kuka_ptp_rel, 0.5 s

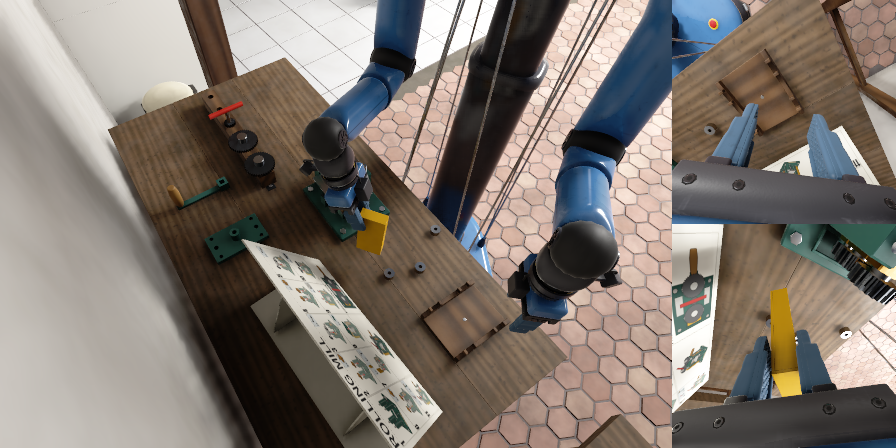R joints -3 -5 112 21 -108 -90, 387 -127 158, -5 33 -94, -99 -15 0, 28. L joints 0 3 112 0 -114 -70, 441 214 191, 1 0 -100, 94 34 0, 53. Torso joints 833. Base. Camera 812 66 880, -45 -27 -85, -50 87 -1

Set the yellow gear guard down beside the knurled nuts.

R: PTP_REL {A1 -8.52, A2 -1.73, A3 -5.20, A4 -0.47, A5 6.41, A6 -1.65}
R: GRIP(0.0)
L: PTP_REL {A1 -0.04, A2 0.11, A3 -0.19, A4 -0.01, A5 0.03, A6 0.03}
